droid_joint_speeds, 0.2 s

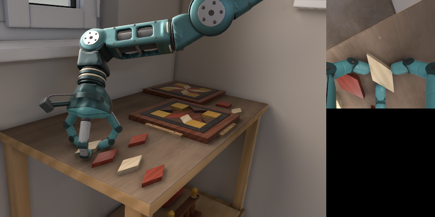R joints -53 44 33 39 -86 74, 321 441 -1, 1 0 -100, 89 -45 0, 40, tips 0 -28 136, 24 14 136, -24 14 136. Torso joints 732. Base. Camera -275 598 308, 83 -47 -30, -47 -88 8

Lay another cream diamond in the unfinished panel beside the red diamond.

[0.00, 0.00, 0.01, 0.00, 0.00, 0.00, 0.83, 0.000, 0.000, 0.000, 0.000, 0.000, 0.000, 0.000, 0.000, 0.000, 0.000, 0.000, 0.000, 0.00]
